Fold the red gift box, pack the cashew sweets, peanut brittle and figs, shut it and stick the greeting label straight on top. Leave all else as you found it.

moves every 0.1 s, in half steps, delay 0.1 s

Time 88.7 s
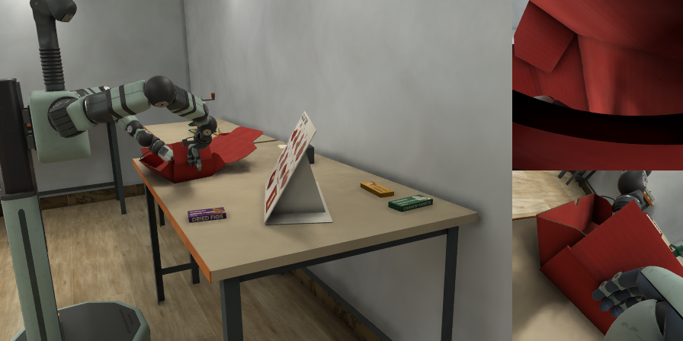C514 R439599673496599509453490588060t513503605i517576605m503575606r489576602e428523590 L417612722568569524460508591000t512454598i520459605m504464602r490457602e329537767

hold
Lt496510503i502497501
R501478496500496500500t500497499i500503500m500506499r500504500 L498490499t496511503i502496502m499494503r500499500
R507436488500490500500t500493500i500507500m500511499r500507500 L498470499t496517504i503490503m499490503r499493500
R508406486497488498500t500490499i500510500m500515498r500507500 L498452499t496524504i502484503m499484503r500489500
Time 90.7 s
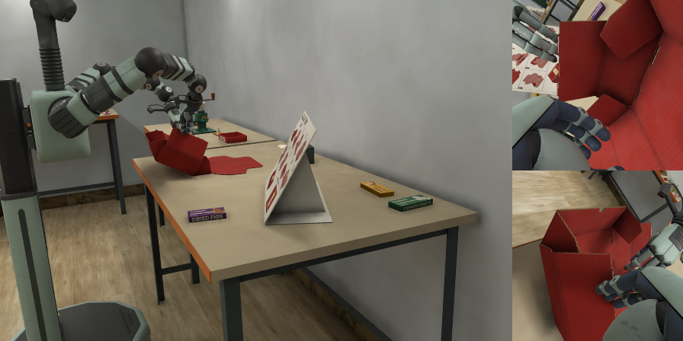C514 R433568684504600494447507584081t513489603i517586605m503590605r489590602e420502604 L415580735506600502447502585027t512480604i518441606m503441605r490441602e334511759

hold
L497498498500500500500
hold
hold
hold
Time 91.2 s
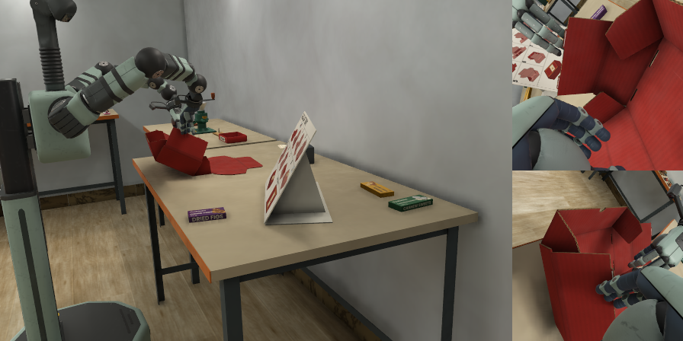C514 R433568684504600494447507584081t513489603i517586605m503589605r489590602e420502604 L415579737500600499446501584026t512480605i518441606m503441605r490441602e336511758

hold
L498500499
hold
Rm500501500
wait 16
Rm500501501
hold
hold
R500470493 L500466497
R503442490 L500434497
R498428496m500500499 L497420498
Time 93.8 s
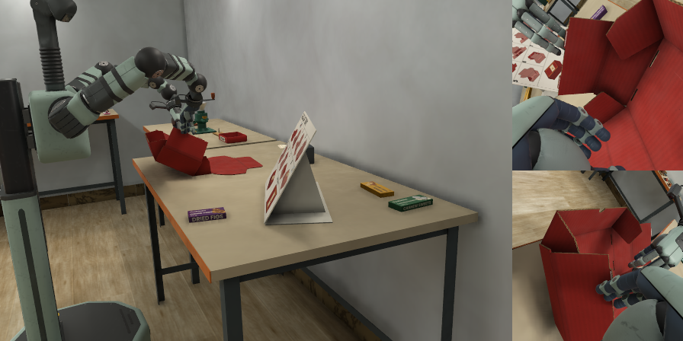C514 R433566684504600494447507584081t513489603i517587605m503590606r489590602e419501604 L415577737500600499446501584026t512480605i518441606m503441605r490441602e335510758

R495434504 L497422498
R496460505 L500422500
R499486502 L501428498
L500458497
L500484497
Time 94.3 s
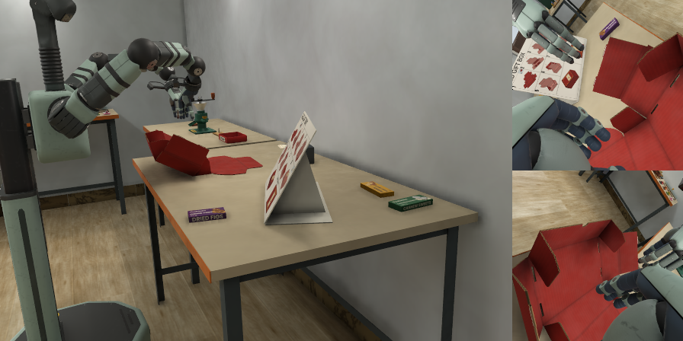C514 R433553684504600494447508584081t513489603i517587605m503590605r489590602e416496604 L414556737500600500446501584026t512480605i518441606m503441605r490441602e333500753

hold
hold
hold
hold
L496500495e505508504
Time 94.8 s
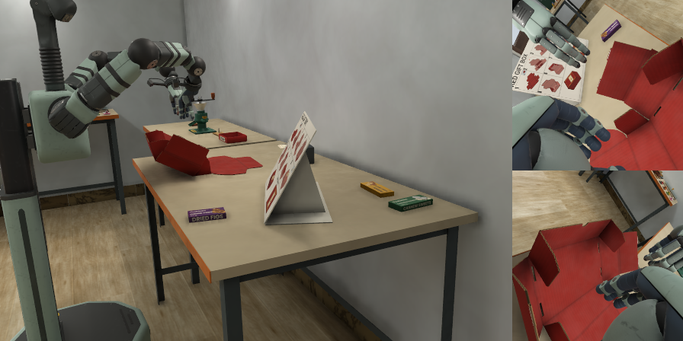C514 R433553684504600494447507584081t513489603i517587605m503590605r489590602e416496604 L415554737500600500446500584026t512480605i518441606m503441605r490441602e333500752

hold
hold
L497498498
hold
hold
B500503499
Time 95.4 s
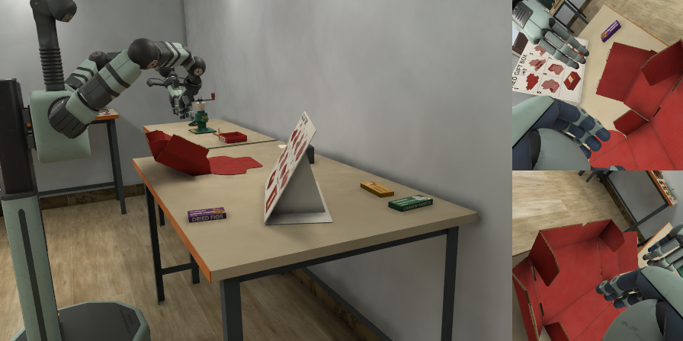C514 R433553684504600494447507584081t513489603i517587605m503590605r489590602e416496604 L414554736500600499446500584026t512480605i518441606m503441605r490441602e333500753

B498511496
B496523492
R494498505 B494535487
B492545484
B491552482
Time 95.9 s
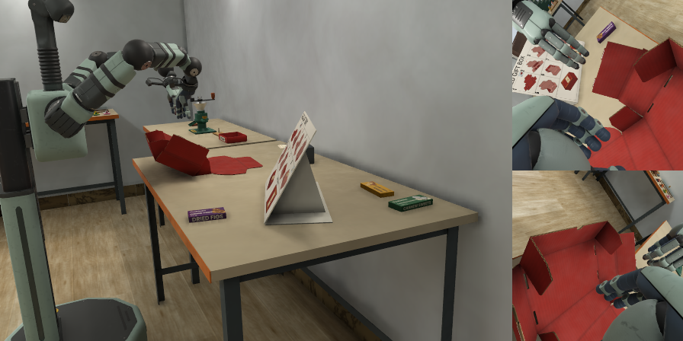C514 R428553690504600494450507586081t513489603i517587605m503590605r489590602e409496610 L411554742500600500449500586026t512480605i518441606m503441605r490441602e330500760

B491556480
B491558479
B490557479
B491553481
B492547483
